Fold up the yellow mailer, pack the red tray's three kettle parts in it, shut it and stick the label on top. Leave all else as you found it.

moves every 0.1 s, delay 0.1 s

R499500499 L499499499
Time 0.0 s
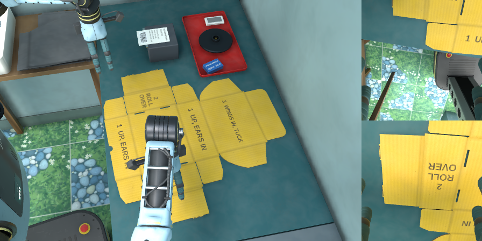C556 R486721353500600500467500594112t519434631i519566631m481566631r481434631e474676278 L435700446500600500533500406112t519566631i519434631m481434631r481566631e362660460

R499498499 L499498499
R499493499e500494501 L499493499e501493500
R500486499e500487500 L499486499e501486500
R500479499e500479500 L499478498e501478500
R499472498e500474501 L499472498e502473500
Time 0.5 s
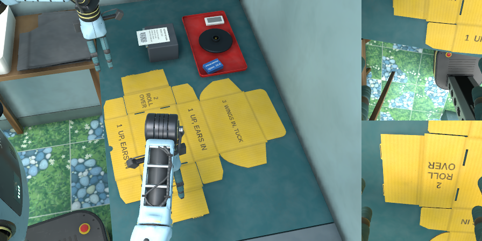C556 R486717353500600500467500594112t519434631i519566631m481566631r481434631e474673278 L435696446500600500533500406112t519566631i519434631m481434631r481566631e362657460

R499466498e500470501 L499466498e502468499
R499466499e500470501 L500466499e502469499
R499470499e500472501 L500469499e502471499
R499473499e500475501 L500473499e502474500
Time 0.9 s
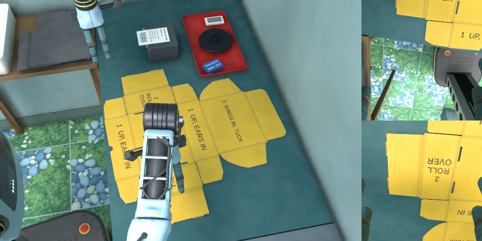C556 R486707353500600500467500594112t519434631i519566631m481566631r481434631e474664278 L435686446500600500533500406112t519566631i519434631m481434631r481566631e362648460

R500473499e500475501 L499473499e501473500
R500473499e500474500 L499473499e501473500
R499474499e500474500 L499474498e501473500
R499474498e500474500 L499473498e501473500
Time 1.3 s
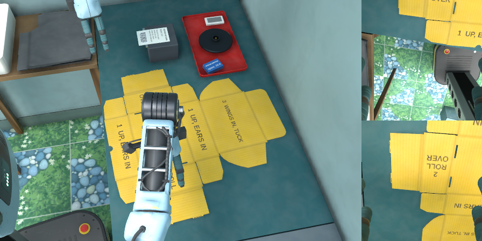C556 R486699353500600500467500594112t519434631i519566631m481566631r481434631e474655279 L435678446500600500533500406112t519566631i519434631m481434631r481566631e362640460

R499473498e500473500 L499472498e502472500
R499472498e500473500 L499471499e501471500
R499471499e500472501 L499471499e501470500
R499471499e500471501 L499471499e501470500
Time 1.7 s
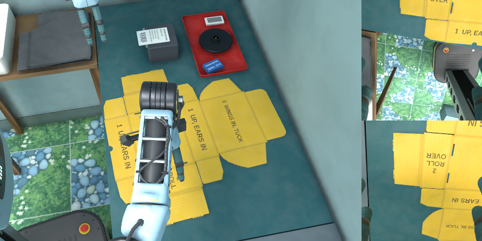C556 R486691353500600500467500594112t519434631i519566631m481566631r481434631e474647278 L435669446500600500533500406112t519566631i519434631m481434631r481566631e362631460

R499471499e500471501 L500471498e502470500
R500471499e500471501 L500471498e502471500
R500473499e500473500 L500473498e501471500
R500477498e500474500 L499477499e500473500
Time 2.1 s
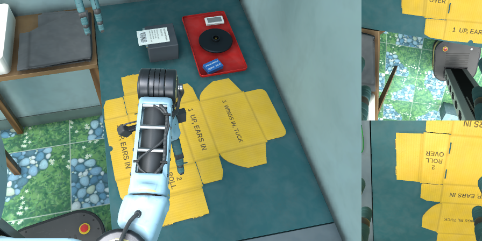C556 R486682353500600500467500594112t519434631i519566631m481566631r481434631e474638279 L435660446500600500533500406112t519566631i519434631m481434631r481566631e362622460

R499484498e500481500 L499484499e500479500
hold
hold
hold
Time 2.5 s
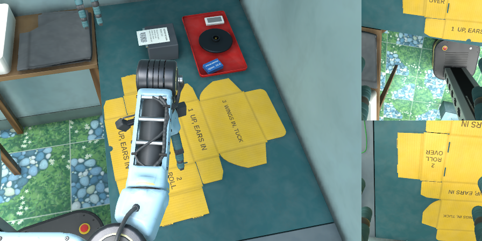C556 R486678353500600500467500594112t519434631i519566631m481566631r481434631e474633278 L435657446500600500533500406112t519566631i519434631m481434631r481566631e362617460

hold
R499499499 L499498498
R497501500501499501500
R492504501502497502500e500510500 Le501498500
R486508503504495504500e500518500
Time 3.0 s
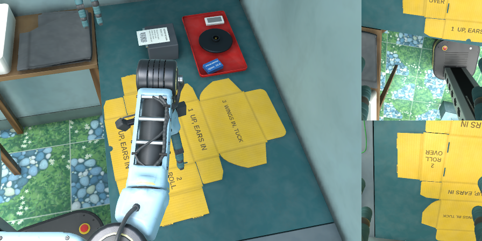C556 R486678354499600500466499594112t519434631i519566631m481566631r481434631e474634278 L435657446500600500533500406112t519566631i519434631m481434631r481566631e362617460

R479512504507492507500e499529498
R474515505509490509500e496541494
R469517504512489511500e493549493
R467518502514489512500e488556490
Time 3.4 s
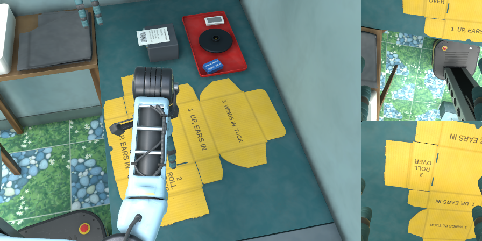C556 R478683356490599508457488590112t519434631i519566631m481566631r481434631e474644277 L435657446500600500533500406112t519566631i519434631m481434631r481566631e362617460

R468518498516490512500e482562486
R471517494518492511500e475565482
R475518488519495510500e467566478
R480518480518499509500e459565474
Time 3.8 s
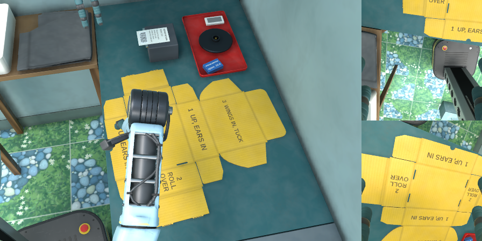C556 R468688356477594525452467581112t519434631i519566631m481566631r481434631e467664272 L435657446500600500533500406112t519566631i519434631m481434631r481566631e362617460

R485520472517502508500e452561471
R489522465514505506500e446555469
R493524458511508503500e442547467
R495526453507510501500e440538467
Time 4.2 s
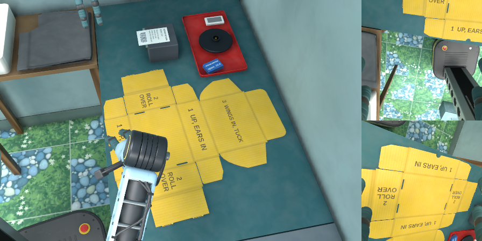C556 R464694347472586542457450575112t519434631i519566631m481566631r481434631e451682262 L435657446500600500533500406112t519566631i519434631m481434631r481566631e362617460

R496526449504511500500e440529467
R496526448500511499500e443520469
R495524448498510498500e448513472
R494521452496508497500e454507475
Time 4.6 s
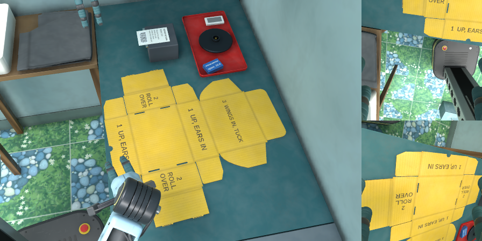C556 R463702331478585548466447578112t519434631i519566631m481566631r481434631e432690252 L435656446500600500533500406112t519566631i519434631m481434631r481566631e362617460

R493517458495507497500e462503479
R494512466495505498500e471500484
R495508475496504498500e480499489
R497505485497502499500e489499494
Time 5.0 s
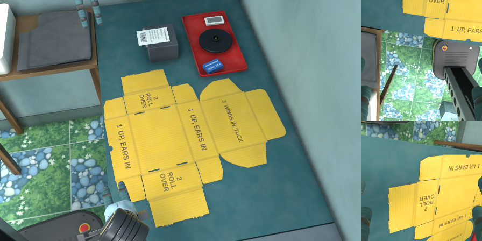C556 R462707320484587546470452582112t519434631i519566631m481566631r481434631e421691246 L435656445500600500533500406112t519566631i519434631m481434631r481566631e362617460

hold
hold
hold
hold
hold
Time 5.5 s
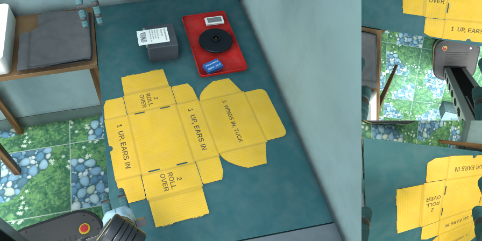C556 R461708318484588544471453583112t519434631i519566631m481566631r481434631e419691246 L435657446500600500533500406112t519566631i519434631m481434631r481566631e362617460

hold
R498499499
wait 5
L500502495498501500500
L500506487493504500500
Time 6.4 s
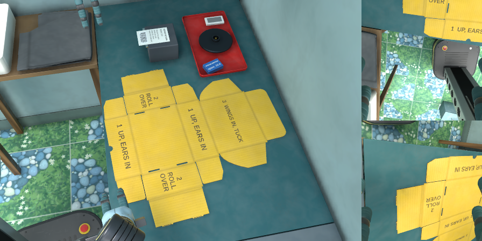C556 R461707318484588544471453583112t519434631i519566631m481566631r481434631e419691246 L435657445500600500533500406112t519566631i519434631m481434631r481566631e362617460

L501512476487507500500
L501517465481510500500
L501520453474512500500
L500521442467513500500
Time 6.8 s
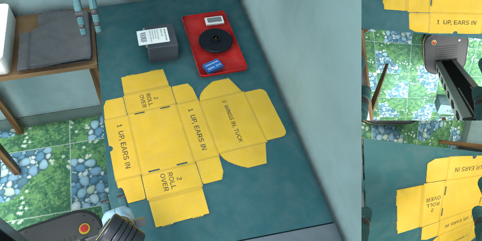C556 R461707318484588544471453583112t519434631i519566631m481566631r481434631e419691246 L436661436499598483524484404112t519566631i519434631m481434631r481566631e363619460

L499518432460512499500
L499512424454510497500
L500503421449505496500
L504494421444500495500
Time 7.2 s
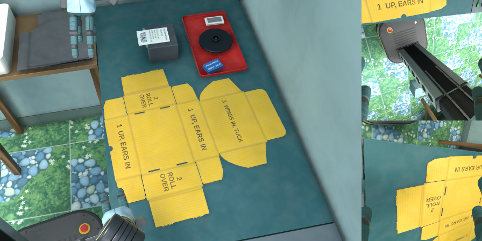C556 R461707318484588544471453583112t519434631i519566631m481566631r481434631e419691246 L436666413495581442513443419112t519566631i519434631m481434631r481566631e364623461

L510484427441492496500
L519477439439482497500
L530476457441471501500
L541482478445461506500
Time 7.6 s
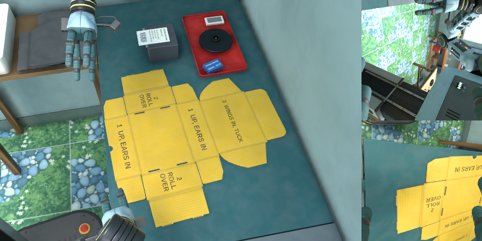C556 R461707318484588544471453583112t519434631i519566631m481566631r481434631e419691246 L440659391506531405518406471112t519566631i519434631m481434631r481566631e364630462

R499500499e500500499 L550498499451452514500e489526500
L556523516460445525500e489525498
L556552523472444537500e494524498
L550574517483450548500e502523499
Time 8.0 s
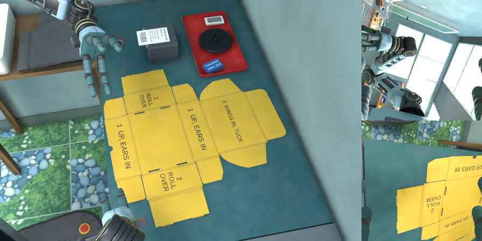C556 R461707318484588544471453583112t519434631i519566631m481566631r481434631e419691245 L458661392554493416537412531112t519566631i519434631m481434631r481566631e361637462

L539581500492461554500e515527498
L529573483496471554500e524532497
L520557473497477551500e528537494
L513541473497478547500e527542491
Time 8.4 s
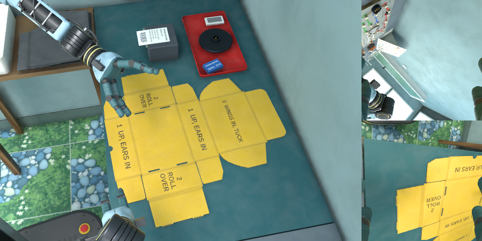C556 R461708318484588544471453583112t519434631i519566631m481566631r481434631e419691245 L471685390576526440562444554112t519566631i519434631m481434631r481566631e368646461

L504530478495477545500e523547487
L493523486494476544500e517551482
L484519496493474543500e510553479
L475516506492472542500e502553475
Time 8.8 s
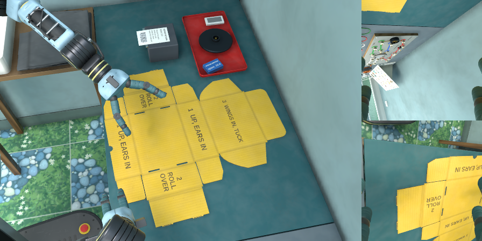C556 R461708318484588544471453583112t519434631i519566631m481566631r481434631e419691245 L471694385568559456565479573112t519566631i519434631m481434631r481566631e374661457

L467515515490471541500e495552472
L460514521488470540500e488549470
L456514525487470538500e483546468
L454514526485471536500e479541467
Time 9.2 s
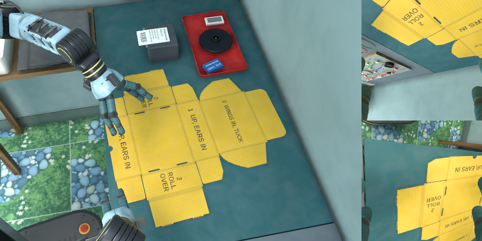C556 R461708318484588544471453583112t519434631i519566631m481566631r481434631e419691245 L460699391549580466541513590112t519566631i519434631m481434631r481566631e370676448

L454513525484472533500e476535467
L455513524484473531500e475530468
L456512522485475528500e475524471
L458512520487478525500e476519473
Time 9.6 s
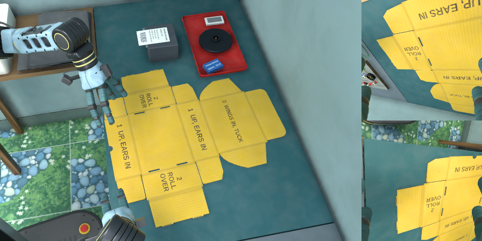C556 R461708318484588544471453583112t519434631i519566631m481566631r481434631e419691245 L445703399530588463505537593112t519566631i519434631m481434631r481566631e362686439

L462511517488481521500e478515477
L467509515490484518500e481511480
L472507512493487515500e484508484
L479505508495490511500e489505489
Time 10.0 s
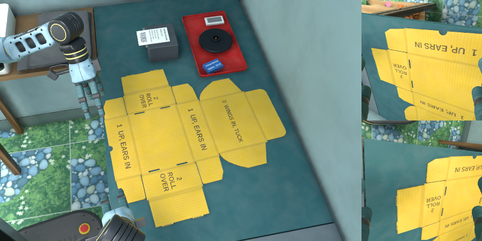C556 R461708318484588544471453583112t519434631i519566631m481566631r481434631e419691245 L434707404519588457479546586112t519566631i519434631m481434631r481566631e354690432

L486503505497494507500e493503493
L492502502
hold
L498500500500499501500
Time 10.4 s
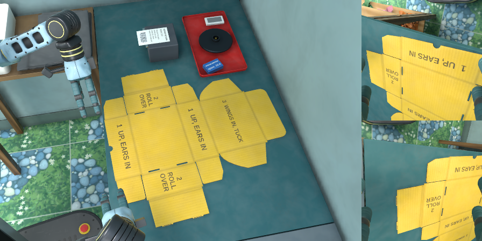C556 R461708318484588544471453583112t519434631i519566631m481566631r481434631e419691245 L431708405516588455471547583112t519566631i519434631m481434631r481566631e352691430

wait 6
L499499499
hold
hold
hold
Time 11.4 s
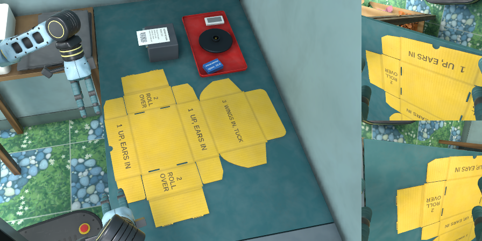C556 R461708318484588544471453583112t519434631i519566631m481566631r481434631e419691245 L430707405516588456470547583112t519566631i519434631m481434631r481566631e353691430

B501503499
B506513496
B512527491
B518540487
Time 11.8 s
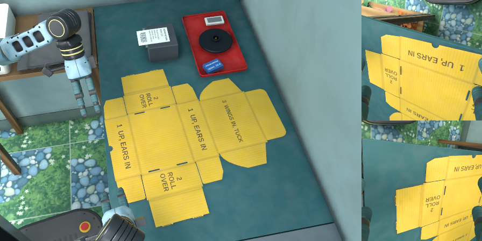C556 R461708321485588545472452583112t519434631i519566631m481566631r481434631e419691251 L432707408515589456471546584112t519566631i519434631m481434631r481566631e354691436

B522549485
R500499504 B524554484
B524553484
B522548485
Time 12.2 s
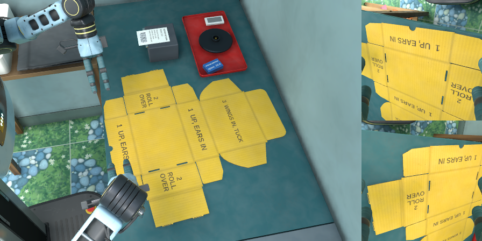C556 R463707342487588545475453585112t519434631i519566631m481566631r481434631e417691272 L437708431513588455475547585112t519566631i519434631m481434631r481566631e361691460

B518539488
B511526491
B505511496
hold
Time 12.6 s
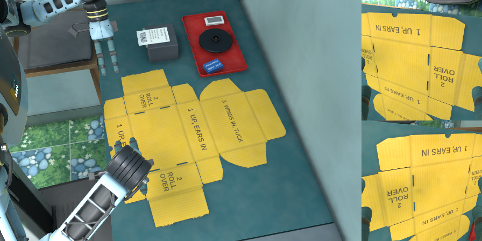C556 R465707353488589545478454586112t519434631i519566631m481566631r481434631e416691284 L441708443512588454477547585112t519566631i519434631m481434631r481566631e366691473

hold
hold
hold
hold
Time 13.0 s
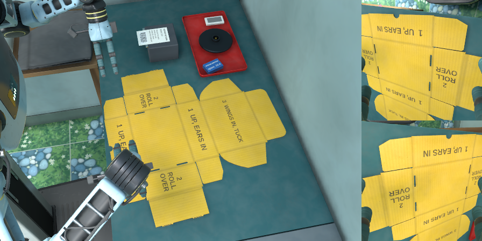C556 R464708351488588546478453585112t519434631i519566631m481566631r481434631e417691283 L441707441512588455477547585112t519566631i519434631m481434631r481566631e366691473

hold
hold
hold
hold
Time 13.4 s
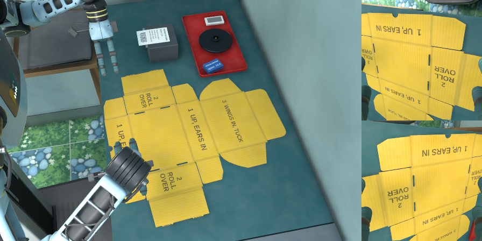C556 R464707352488588545478453585112t519434631i519566631m481566631r481434631e417691283 L441707442512588455477547585112t519566631i519434631m481434631r481566631e366691473

L499500500
hold
hold
hold
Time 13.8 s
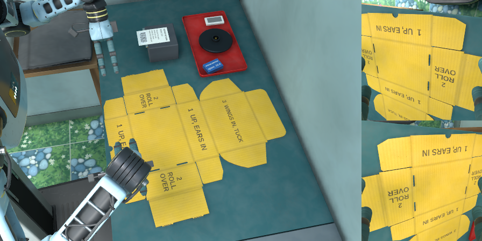C556 R464707352488588545478453585112t519434631i519566631m481566631r481434631e417691283 L441707442512588455477547585112t519566631i519434631m481434631r481566631e366691473

R498513498503500501500t500511500i500490500m500490500r500510500e493494489 L498513500497500499500t500489500i500511500m500511500r500489500e488494505
R497526498506500502500t500512500i500488500m500488500r500512500e484493486 L497526500494500498500t500488500i500512500m500512500r500488500e480493503
R497537497509500502500t500511500i500489500m500489500r500511500 L496537501491500497500t500489500i500511500m500511500r500489500
R496540497510500502500t500511499i500490499m500490499r500510499 L495540501490500497500t500489499i500510499m500510499r500489499
R496542496511500502500t500511500i500489500m500489500r500511500 L495542501490500497500t500489500i500511500m500511500r500489500
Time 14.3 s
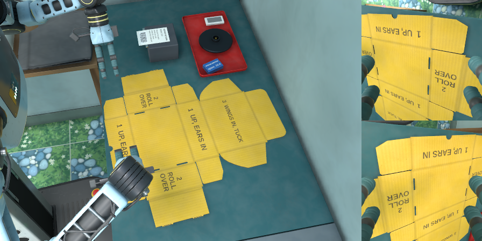C556 R464715352486585551478447582091t519447631i519554632m481554632r481446632e411689280 L441715442513585449479553582091t519553631i519446631m481446631r481554631e359690473

R497543496510501503500t500511500i500489500m500489500r500511500 L495542501490500497500t500489500i500511500m500511500r500489500
R497543496510501503500t500510500i500488500m500488500r500511500 L495543502490500497500t500490500i500512500m500512500r500488500
R497543496510501502500t500505500i500496500m500496500r500504500 L495543501490500497500t500495500i500504500m500504500r500496500
R496543496510500502500t500504500i500496500m500496500r500504500 L495543501490499497500t500496500i500504500m500504500r500496500
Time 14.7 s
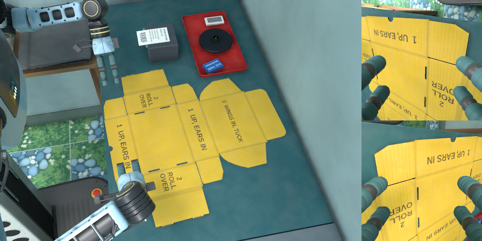C556 R463729351484578561481437575065t519460631i519541631m481541631r481458631e404690281 L440728442515578439481563575065t519540631i519459631m481459631r481541631e355691469

R496541497510500502500t500501500i500499500m500499500r500501500 L496541501491499497500i500504500m500504500r500496500
R497536498t500507499i500490499m500490499r500510499 L497536501t500491499i500515499m500515499r500486499
R498529499t500501500i500497500m500497500r500503500 L498529500497500498500t500497500i500504500m500504500r500496500
R499521499t500506499i500491499m500491499r500509499 L498522500499500499500t500501500i500499500m500499500r500501500
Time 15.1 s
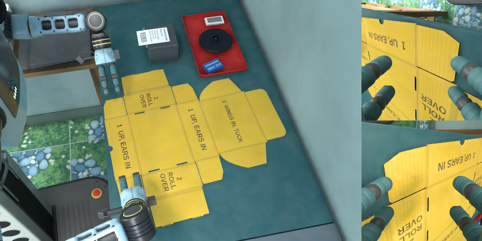C556 R462741350482571568482430569055t519465631i519536631m481536631r481463631e402692284 L439741442517571432482570569051t519534631i519467631m481467631r481533631e355692465

R499515499t500498500i500502500m500502500r500499500 L499515500
R499509499i500502500m500502500 L499509500
R499505500
Rt500497500r500497500 Lt500502500
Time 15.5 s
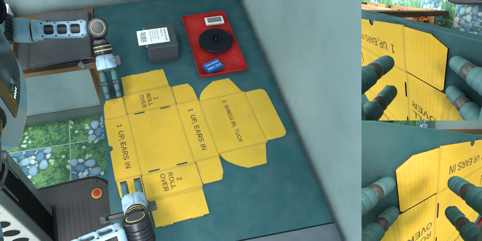C556 R462746350482571568482429568054t519466631i519536631m481536631r481466631e402692285 L438745442518571431483571568055t519535631i519464631m481464631r481535631e355693465

Lt500503500r500503500
Rt500496501r500495500 Lt500504501r500504500
Rt500495501 Lt500505501r500505500
R499501501t500494501r500494501 L500501498r500506500
R497500505r500494501 L501500494t500506501e501503494
R496499510t500493501r500493501 L502499489
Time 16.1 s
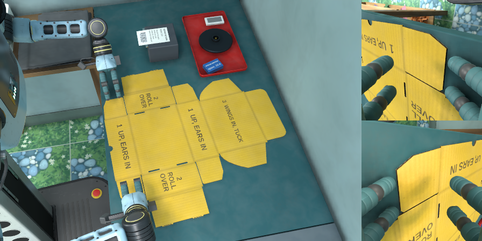C556 R462745350483571568482430569055t519465631i519536631m481536631r481465631e402692284 L438745442518571432482570569056t519535631i519463631m481463631r481535631e355693465

R495499512e496504507 L503499487t500506501r500506501
R494499511r500494500 L501499486t500506500
R488498504t500495500 L494497486
R481496497r500496500 L485496484
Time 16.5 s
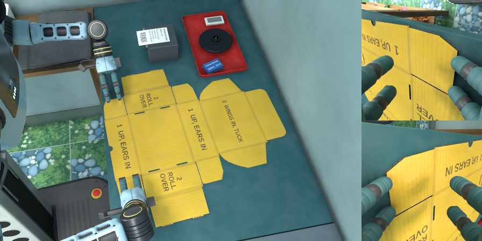C556 R461745353483571568482430569059t518461631i519536631m481537631r481461631e401693286 L439745438518571432482570569060t518539631i519463631m481463631r481539631e355694463

R475494490t500497500 L477494483t500502500i500501500m500501500r500501500
R473491488502500501500t500502500i500496500m500496500r500504500 L474491482t500494499i500508499m500508499r500491499
R479486491503500501500t500510499i500488499m500488499r500515499 L480486485497500499500t500486498i500517497m500517497r500480497
R487481497505500501500t500512499i500486498m500486498r500516498 L489481489495500499500t500490499i500512498m500512498r500485498
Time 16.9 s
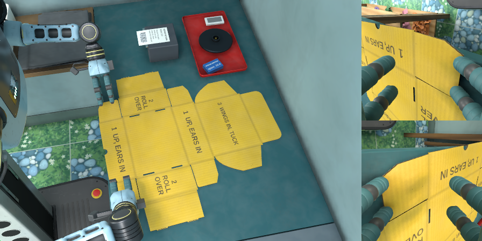C556 R454742350483571568482430569057t518459631i519533631m481533631r481460631e394690282 L432742434518571432482570569051t518537631i519470630m481470630r481538631e347691461

R493478504507500502500t500508499i500494499m500494499r500511499 L496478491492500498500t500496500i500503500m500503500r500492500
R495477509509500503500 L500477489490501498500i500497501m500497501
R495477513510500504500t500506500r500509499 L502477487489501497500t500496500i500497500m500497500r500491499
R495479513511500503500t500507500i500499500m500499500r500511499 L502479487490501498500i500498500m500498500r500492499
